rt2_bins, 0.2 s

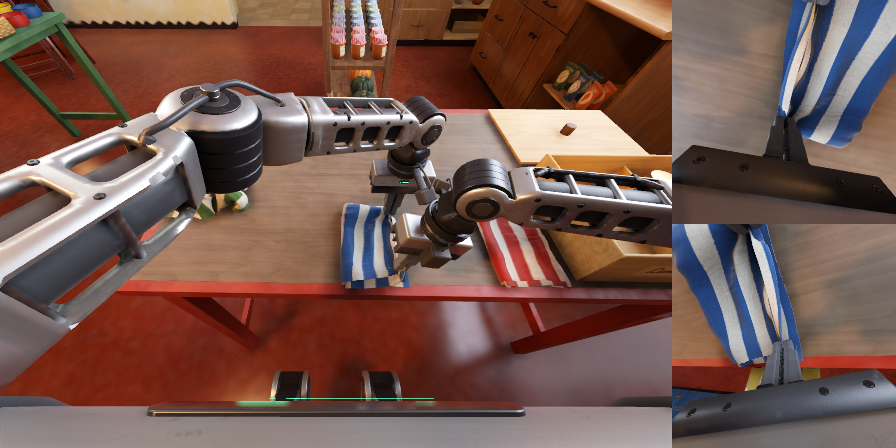R 326 -125 829, 0 26 -97, 1 -97 -26, 2. L 462 -120 828, 0 4 -100, -1 100 4, 4. Base. Head 0 54. Camera 113 0 1256, 58 0 -81, 0 -100 0

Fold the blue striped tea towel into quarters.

0 128 127 128 128 128 128 248 128 127 128 126 128 128 246 128 128 128 128 128
